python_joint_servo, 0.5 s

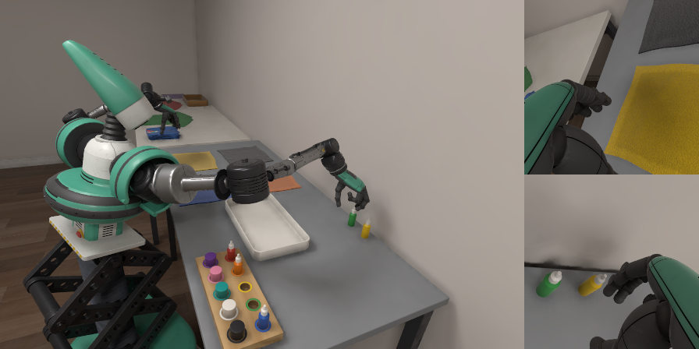R joints -31 110 43 76 71 -74 65, 568 -601 945, -2 0 -100, 49 -87 -1, 47, tips 15 16 125, 24 77 125, 6 78 125, -10 40 66, -21 39 60. L joints 98 79 -56 121 72 -92 52, 499 325 1013, 1 -1 -100, -97 -26 0, 96, tips 15 12 123, 21 -106 124, 4 -106 125, -13 -107 122, -28 -104 102. Torso joints 155. Base. Camera -289 -908 1446, 70 57 -43, 64 -76 5
right.servo_j([-0.535, 1.924, 0.754, 1.323, 1.247, -1.289, 1.137])
right.gripper.move(0.047)
right.move_thumb(0.015, 0.016, 0.125)
right.move_index(0.024, 0.077, 0.125)
right.move_middle(0.006, 0.078, 0.125)
right.move_ring(-0.010, 0.040, 0.066)
right.move_little(-0.021, 0.039, 0.060)
left.servo_j([1.702, 1.379, -0.984, 2.115, 1.265, -1.605, 0.915])
left.gripper.move(0.096)
left.move_thumb(0.015, 0.012, 0.123)
left.move_index(0.021, -0.106, 0.124)
left.move_middle(0.004, -0.106, 0.125)
left.move_ring(-0.013, -0.107, 0.122)
left.move_little(-0.028, -0.104, 0.102)
torso.move(0.155)
base.move(0.000, 0.000, 0.000)

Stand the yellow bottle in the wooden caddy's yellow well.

right.servo_j([-0.884, 2.229, 0.788, 0.732, 1.463, -1.210, 1.165])
right.move_ring(-0.010, 0.040, 0.065)
